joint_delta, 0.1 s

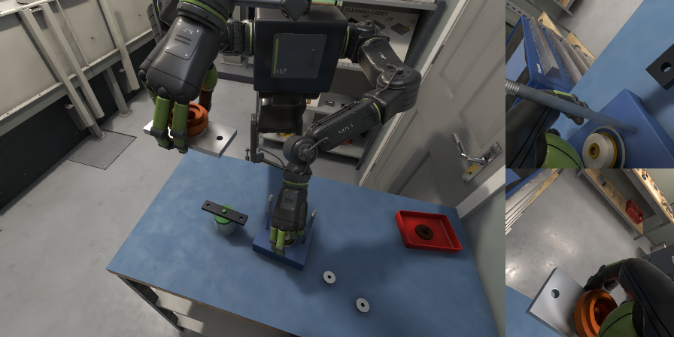R joints 113 23 -76 56 59 -104 42, 620 -243 409, -7 -15 -99, 92 -39 -1, 53, tips 14 12 124, 24 80 125, 6 80 125, -10 43 56, -22 42 51. L joints 92 2 -108 67 61 -57 54, 609 -58 66, 7 18 -98, -92 39 0, 86, tips 15 4 125, 24 -97 125, 6 -97 126, -10 -40 63, -22 -40 57. Torso joints 457. Base. Camera 908 -154 639, -67 2 -74, 0 100 2

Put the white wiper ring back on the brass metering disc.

R501499500499500500499485t499515498i500494500m500492498r500500500l501499501 L500500500500500500500501t500500500i500500500m500500500r500500502l500500502 B500500500
